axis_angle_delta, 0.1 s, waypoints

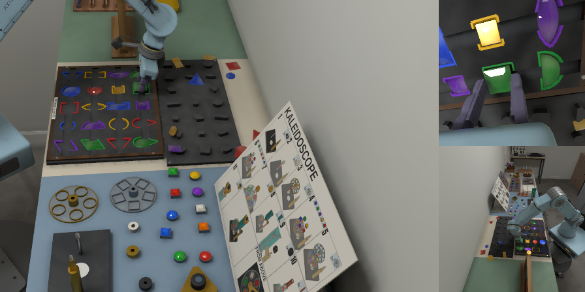R 528 -118 835, -24 17 -96, 58 81 0, 37. Base. Camera -188 -1061 1672, 56 48 -68, 71 -70 8

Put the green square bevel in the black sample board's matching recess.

position: 0.2 -0.1 -0.7; rotation: -0.29 -0.10 -0.95 0.3; gripper: 3.1
base: 0.0 0.0 0.0
